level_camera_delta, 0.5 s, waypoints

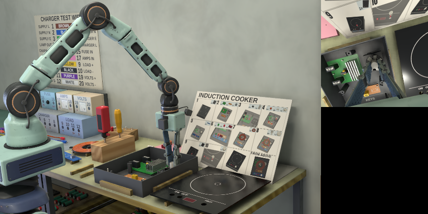R 10 553 1617, 0 100 0, 74 0 -68, 22. Base. Camera 613, -1 21 98, 100 7 0

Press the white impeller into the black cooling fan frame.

R500508501500500500491
